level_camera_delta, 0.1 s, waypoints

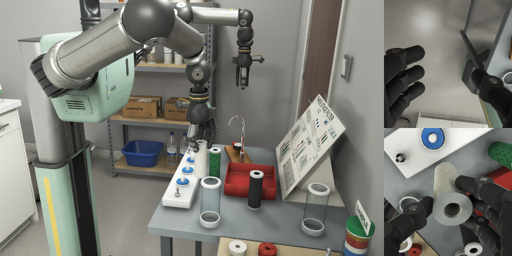R 28 392 917, 4 100 5, 58 -6 81, 34, tips 0 -23 144, 23 17 145, 0 29 147, -23 17 145. L 246 326 1502, 0 100 -1, -9 -1 -100, 52, tips 0 36 145, 23 -33 147, 0 -34 146, -23 -34 146. Base. Camera 1429, 0 34 94, 100 0 0

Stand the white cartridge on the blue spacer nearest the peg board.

R479488579500495500486t500512496i500499499m500483496r500498499 L501500500500500500501t500501500i500501499m500499500r500500500 B500500500
